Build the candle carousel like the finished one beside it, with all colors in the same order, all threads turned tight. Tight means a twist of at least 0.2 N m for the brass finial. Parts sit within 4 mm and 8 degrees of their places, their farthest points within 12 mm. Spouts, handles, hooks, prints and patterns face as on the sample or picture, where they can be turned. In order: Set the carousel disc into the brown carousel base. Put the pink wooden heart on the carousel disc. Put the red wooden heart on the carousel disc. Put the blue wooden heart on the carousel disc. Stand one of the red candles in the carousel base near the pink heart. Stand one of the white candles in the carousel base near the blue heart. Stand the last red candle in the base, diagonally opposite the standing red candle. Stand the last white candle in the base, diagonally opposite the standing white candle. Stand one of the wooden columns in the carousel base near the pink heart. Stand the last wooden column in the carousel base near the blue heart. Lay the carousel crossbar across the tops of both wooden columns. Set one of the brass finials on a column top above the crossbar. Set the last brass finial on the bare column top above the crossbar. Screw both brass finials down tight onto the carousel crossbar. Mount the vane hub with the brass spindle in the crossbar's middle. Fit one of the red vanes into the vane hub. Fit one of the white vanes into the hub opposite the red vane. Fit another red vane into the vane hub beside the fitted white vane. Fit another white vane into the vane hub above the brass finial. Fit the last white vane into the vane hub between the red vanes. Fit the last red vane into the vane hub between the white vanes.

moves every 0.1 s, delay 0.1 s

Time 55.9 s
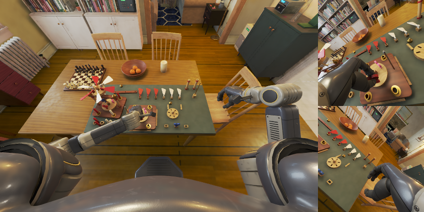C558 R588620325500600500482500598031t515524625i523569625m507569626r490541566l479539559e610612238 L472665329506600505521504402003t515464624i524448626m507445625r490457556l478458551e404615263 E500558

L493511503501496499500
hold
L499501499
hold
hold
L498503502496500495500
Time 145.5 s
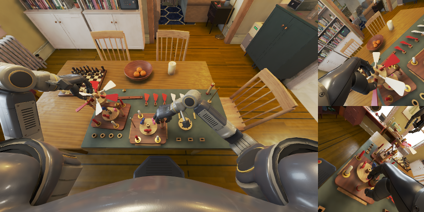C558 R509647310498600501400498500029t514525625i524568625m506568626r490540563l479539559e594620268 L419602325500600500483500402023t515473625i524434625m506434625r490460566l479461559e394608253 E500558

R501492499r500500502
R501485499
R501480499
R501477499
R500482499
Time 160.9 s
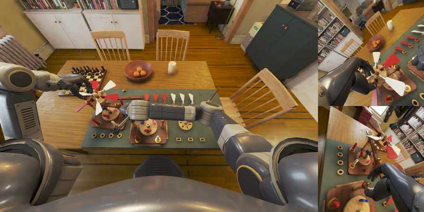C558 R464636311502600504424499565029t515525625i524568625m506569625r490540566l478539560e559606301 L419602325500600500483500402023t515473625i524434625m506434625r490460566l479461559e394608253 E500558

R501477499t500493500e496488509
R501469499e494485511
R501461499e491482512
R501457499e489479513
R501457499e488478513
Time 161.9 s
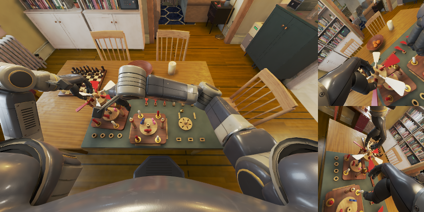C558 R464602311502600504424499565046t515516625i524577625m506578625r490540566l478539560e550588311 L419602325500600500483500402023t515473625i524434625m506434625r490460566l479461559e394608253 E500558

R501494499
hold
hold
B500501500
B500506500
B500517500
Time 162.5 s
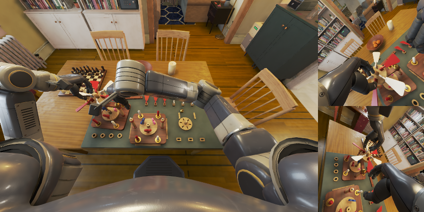C558 R464599311502600504424499565046t515516625i524577625m506578625r490540566l478539560e549586312 L419602325500600500483500402023t515473625i524434625m506434625r490460566l479461559e394608253 E500558

B500529500
B500540499
B500548499
B500553500
B500554500
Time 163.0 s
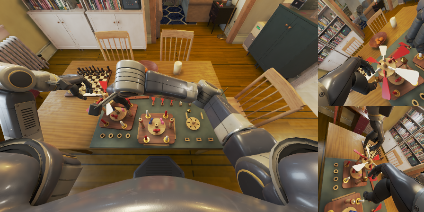C558 R464599311502600504424499565046t515516625i524577625m506578625r490540566l478539560e548586312 L418602325500600500483500401023t515473625i524434625m506434625r490460566l479461559e393608252 E500558

B500553499
B500550499
B500545499
B500536500
B500525500
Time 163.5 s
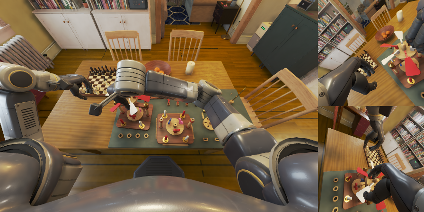C558 R464600311503600504424499565046t515516625i524577625m506578625r490540566l478539560e550587312 L419602325500600500483500402023t515473625i524434625m506434625r490460566l479461559e395608253 E500558

B500513500
hold
hold
R502499499
hold
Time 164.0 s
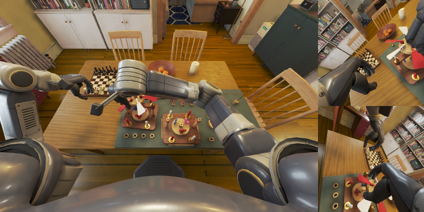C558 R465599311502600504424499565046t515516625i524577625m506578625r490540566l478539560e549587312 L419602325500600500483500402023t515473625i524434625m506434625r490460566l479461559e394608253 E500558

hold
hold
hold
hold
R506493505500503501500 L502499499
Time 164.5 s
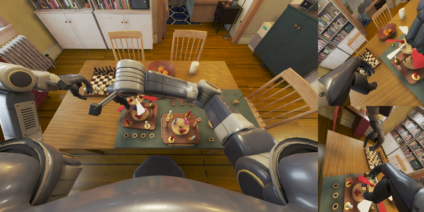C558 R464599311503600504424499565046t515516625i524577625m506578625r490540566l478539560e549586312 L419602325500600500483500401023t515473625i524434625m506434625r490460566l479461559e395608252 E500558

R511489513499506502500
R518494524498508503500
R525501533498508503500
R530506539499508503500
R532509542499508503500e533511494
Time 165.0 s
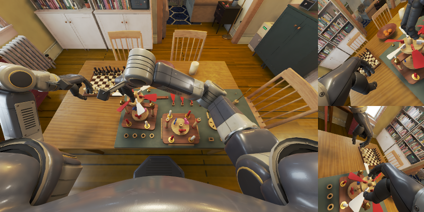C558 R471597321499600502431498573046t515516625i524577625m506578625r490540566l478539560e556588312 L419602325500600500483500402023t515473625i524434625m506434625r490460566l479461559e394608253 E500558

R532510543499509503500e531509493
R532511543499509503500
R532511543499509503500
R532511543499509503500
R532510544499508503500
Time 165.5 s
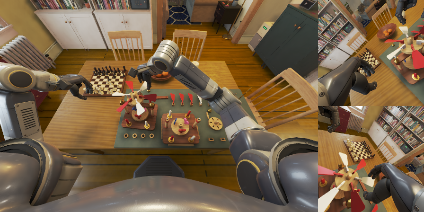C558 R488603345494600499444497583046t515516625i524577625m506578625r490540566l478539560e571594307 L418602325500600500483500402023t515473625i524434625m506434625r490460566l479461559e394608252 E500558

R532511543499508503500
R532514542499509503500e513503494
R530520539499509503500e510504494
R524531531499509503500e506512491
R517543521499509503500e502519487
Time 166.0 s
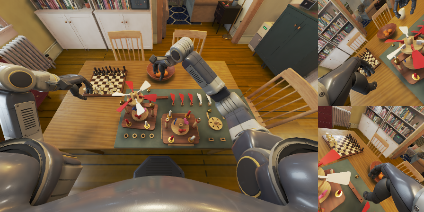C558 R504611368488599498458497591046t515516625i524577625m506578625r490540566l478539560e578597304 L418602325500600500483500402023t515473625i524434625m506434625r490460566l479461559e394608252 E500558

R509550511499508503500e499524484
R504553503500508503500e497525482
R501554499500509503500e496525481
R501554498499509503500
R501553498499509503500
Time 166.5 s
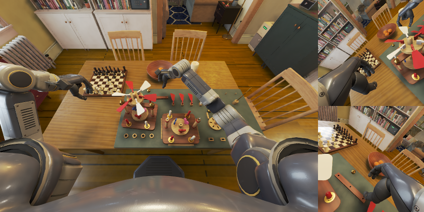C558 R509638375482598498474497596046t515516625i524577625m506578625r490540566l478539560e578609295 L418602325500600500483500402023t515473625i524434625m506434625r490460566l479461559e394608252 E500558

R501550499499509503500
R501543499499509503500
R501535499499508503500
R501525498499507503500
R501517499499506502500
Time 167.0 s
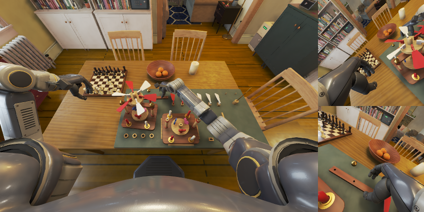C558 R509663375476597499490499599046t515516625i524577625m506578625r490540566l478539560e573618287 L418602325500600500483500402023t515473625i524434625m506434625r490460566l479461559e394608252 E500558

R501508499500504501500e499499501
Re501498502
hold
hold
hold
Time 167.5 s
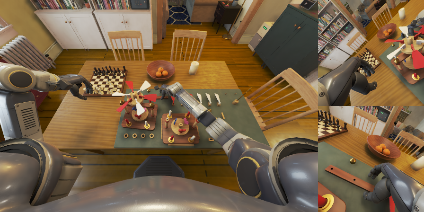C558 R509668375474597500496499600046t515516625i524577625m506578625r490540566l478539560e572619286 L418602325500600500483500402023t515473625i524434625m506434625r490460566l479461559e394608252 E500558

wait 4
R500501498t500507500i500495500m500495500
R499505498499499500500
R499509498t500506500i500495500m500495500
R500510499t500505500i500495500m500495500
R501509499t500505500i500495500m500495500
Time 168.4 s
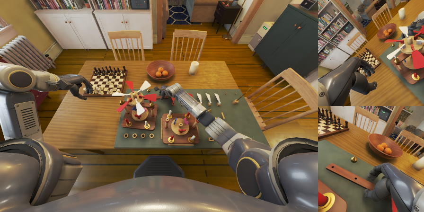C558 R508671374474597498495500600034t515523625i524571625m506572625r490540566l478539560e571619286 L418602325500600500483500402023t515473625i524434625m506434625r490460566l479461559e394608252 E500558

R501505499t500505500i500495500m500495500
R501502499t500505500i500495500m500495500
Rt500505500i500495500m500495500
Rt500500499i500498500m500495500
Rt500503499i499499500m500499500
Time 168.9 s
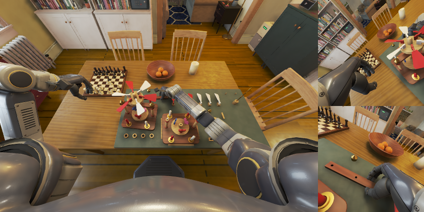C558 R508673374474597499495500600022t515529625i524565626m506565626r490540566l478539560e571619286 L418602325500600500483500402023t515473625i524434625m506434625r490460566l479461559e394608252 E500558

Rt500511497i499496499m500497498r500501499l500500499
Rt501518495i499492498m499494497r500500497l501500497
Rt502521493i499490497m499491496
Rr500500497l501501497
Rt502519494i498489497r500500497
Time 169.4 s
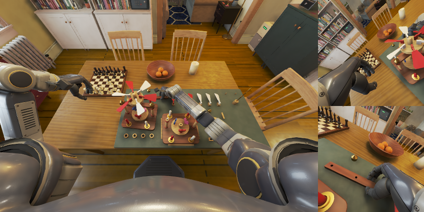C558 R508673374474597499495500600019t515531624i524564626m506565625r490540563l479539557e571619286 L418602325500600500483500402023t515473625i524434625m506434625r490460566l479461559e394608252 E500558

Rm500490496r500500497l500500498
R500497499r500500497l500500498
R501495499
R501490500r500501497l500501498
R501487500
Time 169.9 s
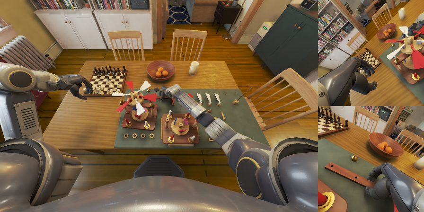C558 R508672374474597498495500600019t515531624i524564626m506565625r490540559l479540554e571619285 L418602325500600500483500402023t515473625i524434625m506434625r490460566l479461559e394608252 E500558

R501487499
R501490499r499501499l500501498
R500494499i499495498
hold
Rr500501499
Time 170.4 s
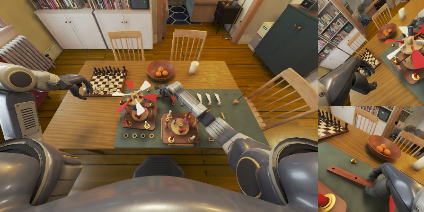C558 R508667374474597498495500600016t515532624i523561625m506565625r490541557l478542551e572619286 L418602325500600500483500402023t515473625i524434625m506434625r490460566l479461559e394608252 E500558

hold
R501499500500499500500
R503499503500495500500
R505500507500490500500
R507500510500485500500
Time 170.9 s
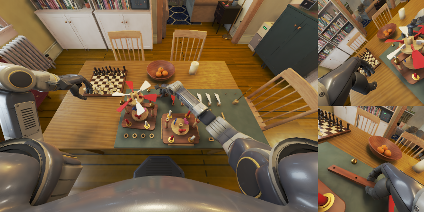C558 R509667376474597497490500599017t516532624i523561625m506565625r490542556l478542551e572618287 L418602325500600500483500402023t515473625i524434625m506434625r490460566l479461559e394608252 E500558

R509499512500483500500
R511499513500482500500
R511500512500482500500
R510502510501484500500t500517494m499489495r500501499
R509505508501487500500
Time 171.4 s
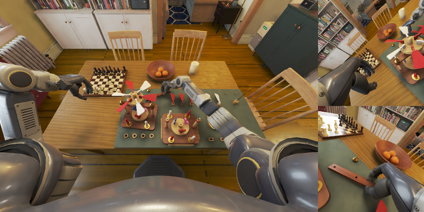C558 R514668382477597489459501591017t516532624i523561625m506565625r490542556l478542551e573611294 L418602325500600500483500402023t515473625i524434625m506434625r490460566l479461559e394608252 E500558

R506508505500491500500
R503509502500495500500
R501509500t501509497i500496499m500496499
R501512499t500504499i500501500m500500501r500500501l500500501
R502512499500500500500t499499501i501504502m501503503r500499502l501499502
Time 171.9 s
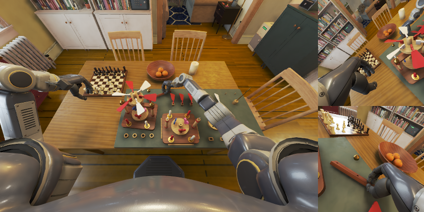C558 R515671385478597487449500586003t517539622i523555623m506557621r490543556l478542551e569607300 L418602325500600500483500401023t515473625i524434625m506434625r490460566l479461559e394608253 E500558

R502511499r500499503l501499503
Rr500499503l501499503
R501509498
R501508497i500501500m500505503r500500502
R501504497t498501499i500505500m500509503r500500502l500500502
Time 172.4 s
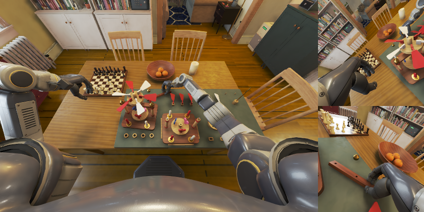C558 R516671386477597487449499586012t517532624i523560625m506556621r490542560l479540554e568607300 L418602326500600500483500402023t515473625i524434625m506434625r490460566l479461559e394608253 E500558

R501501497t498492500i500512501m500516504r500498503l500500503
R501500498t498485500i500516500m500517503r500498504l500500503
Rt499486500i500512500m500512501r500499504
R501496498r500500502l500500502
R501495498r500501502l500499501
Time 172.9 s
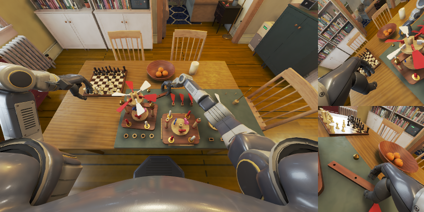C558 R516671384478597486449500586043t515518624i523576625m506576625r490540565l479540558e569608298 L418602325500600500483499402023t515473625i524434625m506434625r490460566l479461559e394608252 E500558

R500493498e504496502
R500492499l500499501
R501491499
R501490499
R501493498
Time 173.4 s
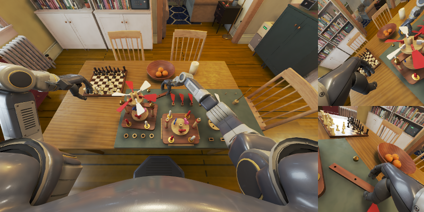C558 R516668384478597487449500586046t515516624i523577625m506577625r490541566l478539560e571607299 L418602325500600500483500402023t515473625i524434625m506434625r490460566l479461559e394608252 E500558

hold
hold
hold
R494501496502502496500
R486502492505503491500
R479503487506504490500
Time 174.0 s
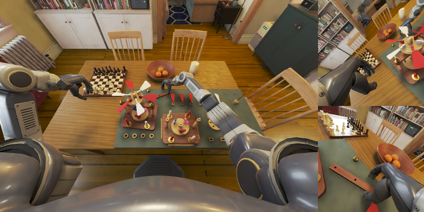C558 R515667384480597488450501587046t515516624i523577625m506577625r490541566l478539560e572607298 L418602325500600500483500402023t515473625i524434625m506434625r490460566l479461559e394608252 E500558

R476503485506504490500
R479503487506504490500
R486502491505503491500
R494501496503502494500
R498500498
